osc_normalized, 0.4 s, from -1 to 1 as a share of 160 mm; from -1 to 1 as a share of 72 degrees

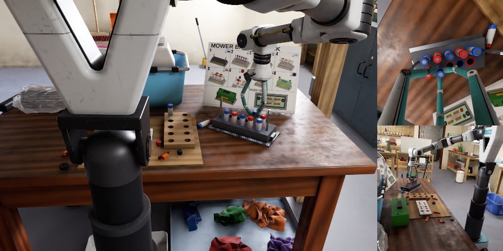R 609 -382 85, 2 0 -100, 96 28 2, 15, tips 0 -13 199, 12 7 199, -12 7 200. Base. Camera -447 -154 596, 88 2 -47, 3 -100 0

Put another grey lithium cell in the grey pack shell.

[-0.003, 0.000, -0.047, 0.000, 0.000, 0.000, 0.85, 0.000, 0.000, 0.000, 0.000, 0.000, 0.000, 0.000, 0.000, 0.000, 0.000, 0.000, 0.000]
